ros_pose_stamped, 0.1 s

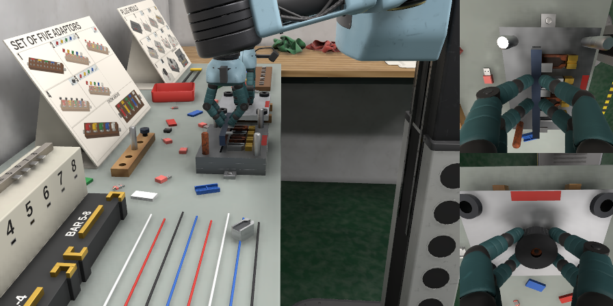R 338 -232 52, 0 0 -100, 1 100 0, 30, tips 19 -23 129, 19 23 130, -19 24 131, -19 -24 131. L 357 31 78, 0 0 -100, -100 1 0, 5, tips 18 10 130, 19 -11 130, -19 -11 130, -19 11 130. Base. Camera 250 968 392, 10 -92 -39, -99 -10 -2
right_pose: {position: {x: 0.3380, y: -0.2323, z: 0.0522}, orientation: {x: -0.004, y: -1.000, z: 0.000, w: 0.001}}
right_gripper: {position: 0.0299}
right_thumb: {thumb_x: 0.0192, thumb_y: -0.0229, thumb_z: 0.1294}
right_index: {index_x: 0.0186, index_y: 0.0232, index_z: 0.1303}
right_middle: {middle_x: -0.0186, middle_y: 0.0244, middle_z: 0.1306}
right_ring: {ring_x: -0.0186, ring_y: -0.0245, ring_z: 0.1306}
left_pose: {position: {x: 0.3566, y: 0.0308, z: 0.0782}, orientation: {x: 0.705, y: -0.709, z: 0.001, w: 0.001}}
left_gripper: {position: 0.0050}
left_thumb: {thumb_x: 0.0184, thumb_y: 0.0103, thumb_z: 0.1299}
left_index: {index_x: 0.0186, index_y: -0.0109, index_z: 0.1305}
left_middle: {middle_x: -0.0186, middle_y: -0.0107, middle_z: 0.1303}
left_ring: {ring_x: -0.0186, ring_y: 0.0106, ring_z: 0.1302}
base: {forward: 0.0000, left: 0.0000, turn_left: 0.000}

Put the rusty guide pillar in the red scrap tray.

right_pose: {position: {x: 0.3376, y: -0.2319, z: 0.0552}, orientation: {x: -0.004, y: -1.000, z: 0.001, w: 0.002}}
right_gripper: {position: 0.0154}
right_thumb: {thumb_x: 0.0184, thumb_y: 0.0019, thumb_z: 0.1186}
right_index: {index_x: 0.0186, index_y: -0.0156, index_z: 0.1083}
right_middle: {middle_x: -0.0186, middle_y: -0.0155, middle_z: 0.1086}
right_ring: {ring_x: -0.0186, ring_y: 0.0162, ring_z: 0.1076}
left_pose: {position: {x: 0.3562, y: 0.0308, z: 0.0794}, orientation: {x: 0.705, y: -0.709, z: 0.001, w: 0.000}}
left_gripper: {position: 0.0000}
left_thumb: {thumb_x: 0.0184, thumb_y: -0.0153, thumb_z: 0.1141}
left_index: {index_x: 0.0186, index_y: 0.0271, index_z: 0.1023}
left_middle: {middle_x: -0.0186, middle_y: 0.0262, middle_z: 0.1022}
left_ring: {ring_x: -0.0186, ring_y: -0.0264, ring_z: 0.1031}
